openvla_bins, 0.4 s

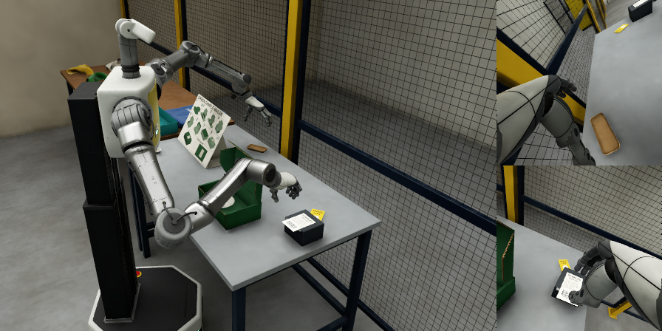R 130 113 1559, 0 69 72, 85 -38 36, 43, tips 14 21 134, 25 80 135, 6 80 135, -12 81 132. L 45 -236 2316, 1 89 46, -88 -20 42, 104, tips 7 24 126, 25 -126 126, 6 -126 127, -12 -126 123. Base. Camera 1063, 2 -88 -48

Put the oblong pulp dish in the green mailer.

128 128 128 128 128 128 105 128 128 128 128 128 128 128 128 128 128 128 128 127 191 162 128 128 128 254 128 128 128 128 128 128 128 128 128 128 128 128 128 128 128
